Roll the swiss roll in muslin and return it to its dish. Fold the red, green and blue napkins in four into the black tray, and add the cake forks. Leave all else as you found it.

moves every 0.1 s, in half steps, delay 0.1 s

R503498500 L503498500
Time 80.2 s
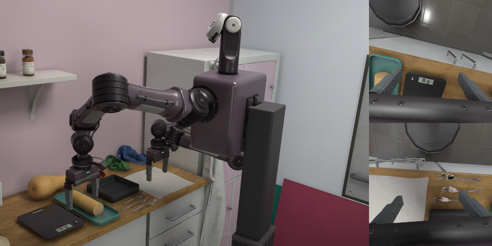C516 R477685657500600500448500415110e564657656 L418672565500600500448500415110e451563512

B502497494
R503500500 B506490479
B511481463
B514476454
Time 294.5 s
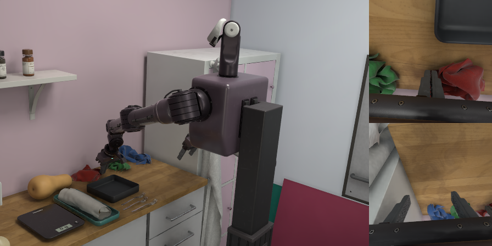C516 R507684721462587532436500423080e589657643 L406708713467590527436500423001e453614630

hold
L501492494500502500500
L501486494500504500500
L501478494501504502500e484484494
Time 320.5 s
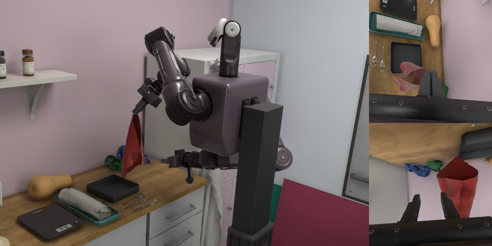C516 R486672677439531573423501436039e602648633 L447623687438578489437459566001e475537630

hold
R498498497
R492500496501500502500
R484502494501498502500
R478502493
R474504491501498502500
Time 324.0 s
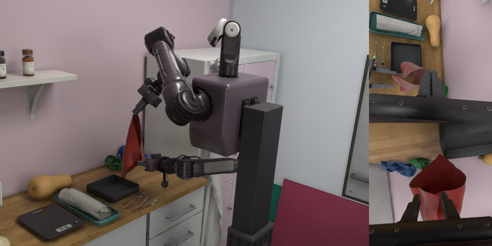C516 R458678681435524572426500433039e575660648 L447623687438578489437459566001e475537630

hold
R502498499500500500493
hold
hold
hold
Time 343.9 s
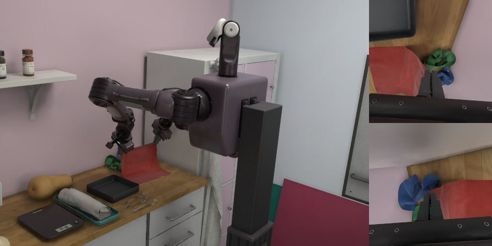C516 R468679751468586541560552439002e564657690 L430679705484579558430449550001e430582602

hold
L503500505
R504500502
hold
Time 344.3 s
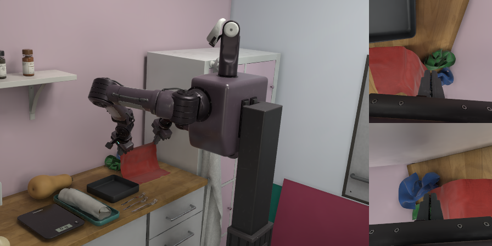C516 R468679752468585541560552439002e564657690 L429679706484580558430449550001e430582602

hold
hold
R503500500
R500500503498498501500
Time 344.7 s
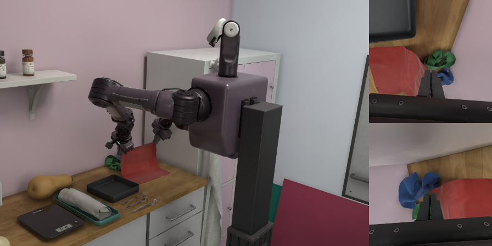C516 R468679751468585541560552439002e564657690 L429679705484580558430449550001e430582602

R497498502500496500500e484500491
R494496502502494499500e482502488
R494496502503496498500e483500493
R496496501505496497500e484498499
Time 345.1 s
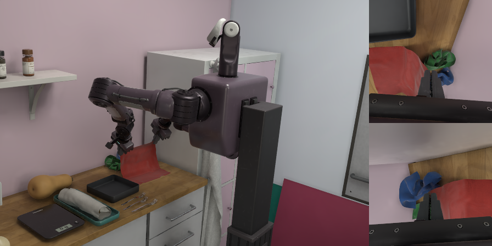C516 R467679752467585541561552441002e563657689 L429679706483580558430449550001e430582602

R498498497507496495500e487496502
R502500496508498494500e488496504
R507500495508498494500e488496504
R508500494507498493500e487498502
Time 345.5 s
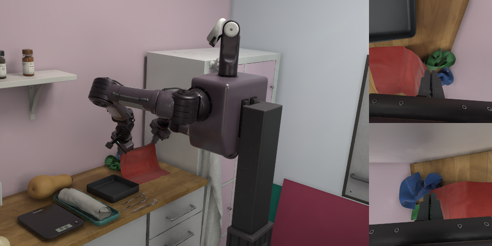C516 R467679752469584544564553445002e561657689 L429679706483580558430449550001e430582602

R510502493507498493500e484496501
R511504492504498492500e487498502
R511504492503498493500e488498501
R510502493504500495500e490498500
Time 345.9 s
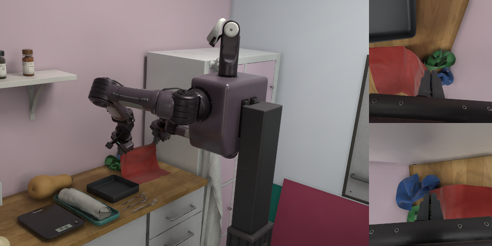C516 R469680751473584547569551448002e559656689 L429679706483580558430449550001e430582602

R507500495
hold
hold
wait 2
R504498499
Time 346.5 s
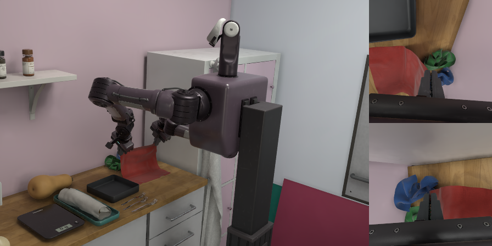C516 R469680750474584548569551449002e559656689 L430679706483580558430449550001e430582602

hold
hold
hold
R503498498 L504500495
R507500495 L505502494
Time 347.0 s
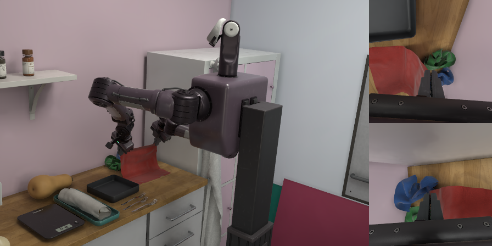C516 R469680751474584548569551449002e559656689 L430679706483580558430449550001e430582602

R510502490 L509504491
R515506487 L515504490501498502500
R516508484500498500500 L518506487501496502500
R517508483501498502500 L519508485
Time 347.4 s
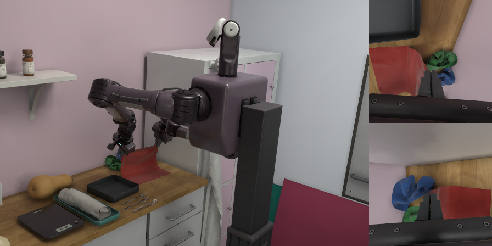C516 R472681749474584548569551449002e561657689 L432680704483579558430449549001e429583601

R517508483 L517508486
R516508484503500500500 L517510486501498502500
R516512484503500500500 L517512486
R519512485502500503500 L520514486502498503500
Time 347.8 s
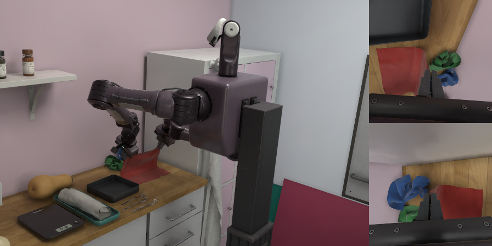C516 R475684745473583549569553450002e566658686 L435683701481579558429448548001e429584601

R520514483503500505500 L520514486505498504500
R519514482503498505500e515510462 L520516483505498504500
R519516482505498504500e517510459 L520516483505500504500e498528490
R519518482506500505500 L520518483505500507500e498530490
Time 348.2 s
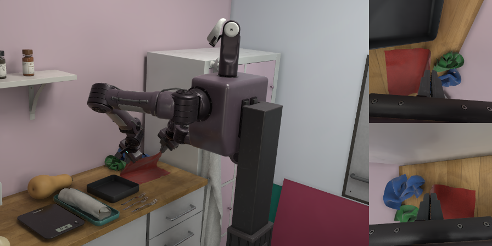C516 R479687742469581551567556452002e571660680 L439686698478577560430445545001e429587600

R519520482506500505500 L519518485505498507500
R519518485505500507500 L519520485506498505500
R517518486505500507500 L518520487506500505500e501526494
R516520484503498505500 L515520487503500505500e501536487
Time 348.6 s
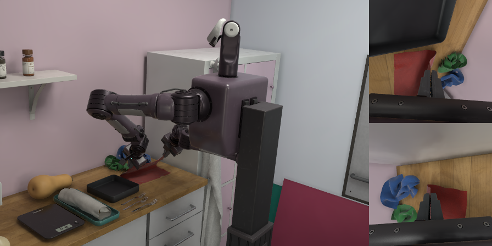C516 R483692738466577554565561454002e577661671 L443691695475573563432440543001e428592598

R515520487505498504500 L515522487503500505500e503532493
R514520488 L514522488505500504500e503524498
R514522488502500503500 L513522491e504528495
R514524488503500505500 L512524489502498503500e506538491
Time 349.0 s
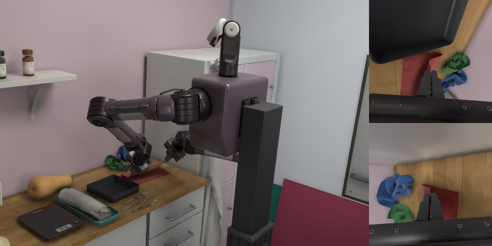C516 R485696736464575556563564456002e582661665 L446696692472571565434437541001e429598596

R512522489 L512524489502498503500e506534491
R512522489502500503500 L512522489502500503500e507528495
R510520490 L510520493502500503500e505524497
R508518494 L508518494e506524498
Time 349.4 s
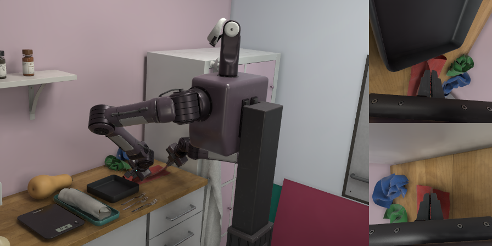C516 R488702733462573557562566457002e586660661 L448701691470569566435435539001e430605594

R505516497 L505516497
R505516497 L503516498
R505514497 L505514497
R503512498 L505512497
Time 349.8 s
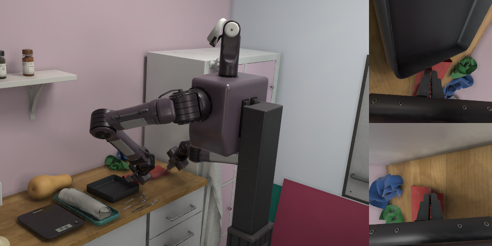C516 R489706733462573557562566457002e588660660 L449706690470569566435434539001e431610594

R503508498 L503510498
R502504499 L503506498
hold
R502498499
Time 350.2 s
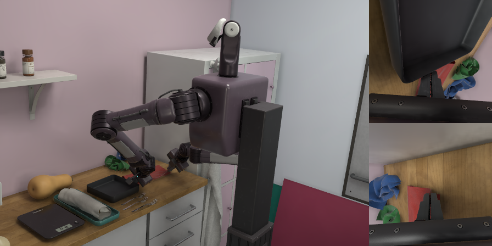C516 R489707733462573557562566457002e588660659 L450708690470569566435434539001e431610594

hold
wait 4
L501498502
hold
hold
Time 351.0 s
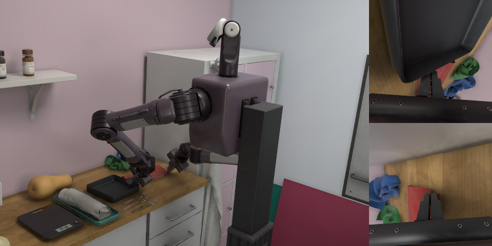C516 R489707733462573557562566457002e588660659 L450707690470569566435434539001e432611595

hold
R502498499500500500510 L503500498500500500510
R502498499500500500506 L502500499500500500506
R502498499501498502508 L502498499500500500508
hold
R502500499502500499500
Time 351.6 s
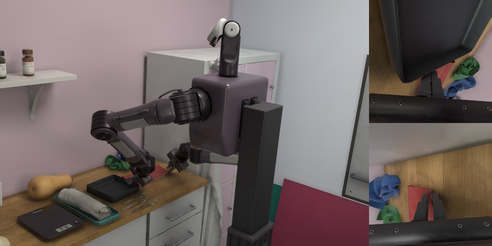C516 R489707733461572557562566458009e588660659 L450707690470569566435435539006e432611595

hold
R502498499500500500505 L500500497500500500509
R502498499
L502498499
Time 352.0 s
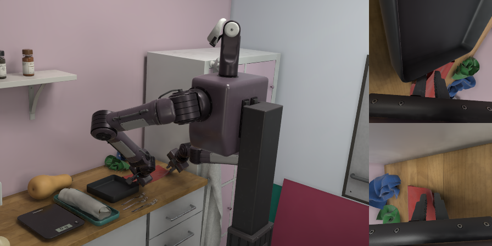C516 R489707733461572557562566458014e588660660 L450707690470569566435435539014e432611595

hold
L503498498
R504496495 L504496495
R506492491 L506494491
R511490488 L509490489
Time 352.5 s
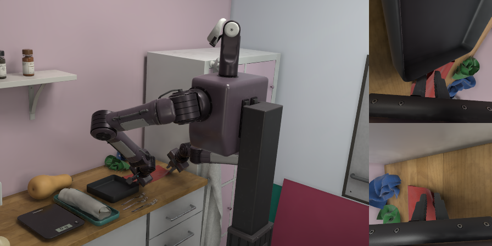C516 R489707732461572557562566458014e589660659 L450707689470569566435435539014e431610594

R513488484 L511486485e498506480
R513486481 L513484481e498508472
R515484482 L515486480e498502480
R515486482 L513486481
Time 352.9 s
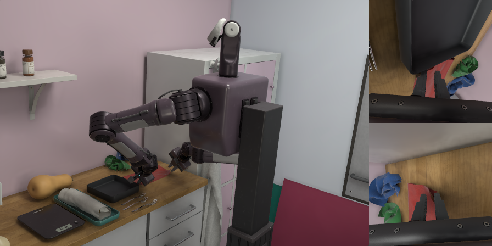C516 R492704729461572557562566458014e591659658 L453704686470569566435435539014e431611590

R515488482 L515486482
R513486484 L514486485
R511490488e502500489 L511490488
R506492491 L506492491
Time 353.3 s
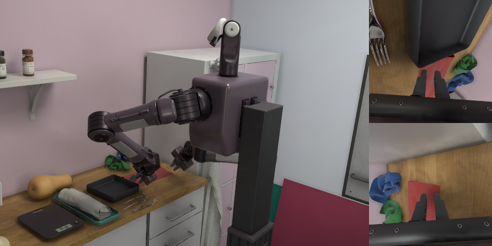C516 R495701725461572557562566458014e594658656 L455702682470569566435435539014e430610587

R505496494 L504496495
R503498498 L503498498
hold
hold
hold
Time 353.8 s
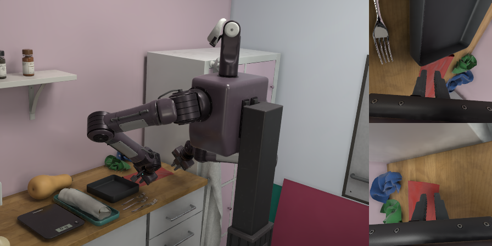C516 R495701724461572557562566458014e595658655 L456701682470569566435435539014e430610586

R500496497499498498500 L499494496502498499500
R498492497499496496503 L500488493502498496500
R494490495500492490500 L499482488501496494500
R489486495500488486505 L499478484501494492500
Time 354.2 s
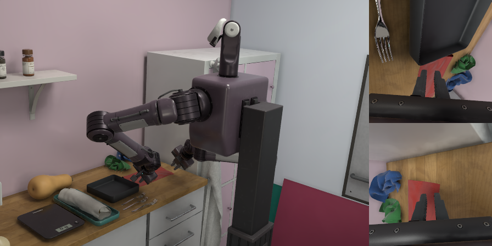C516 R494700724462574556566564460017e593658657 L455699680471569566433436537014e429609584

R487484495499484484500 L496472481502490489500
R485482493499482481500 L494468477501490487500
R487480495498480480500 L493468476502490486500
R487480495497478478504 L493468476502488486500
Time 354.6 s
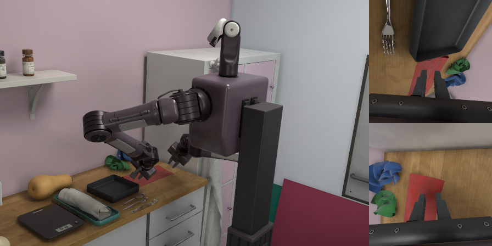C516 R491697723466579551577555468019e590660663 L454693676472571565426441532014e429607577

R485482496497478478500 L491472477501488484500e500482468
R486484498498478480500 L489474478501488484500
R487488499499478481500 L485478479501486484500
R490490500497478482503 L484480477501486484503
